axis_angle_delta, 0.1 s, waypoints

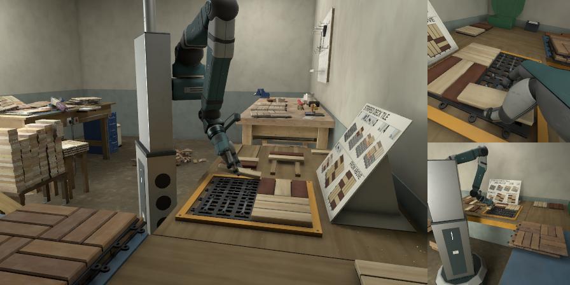R 97 -385 56, 45 -33 -83, -59 -81 0, 26, tips 15 18 124, 15 74 125, 6 44 63. Base. Camera -357 -1254 366, 38 90 -22, 92 -39 0

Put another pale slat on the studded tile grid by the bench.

position: -0.2 0.0 0.0; rotation: -0.20 0.79 -0.58 0.4; gripper: 1.2; thumb: 0.1 1.4 -0.3; index: 0.2 -1.4 -0.3; middle: 0.0 0.0 0.0
base: 0.0 0.0 0.0
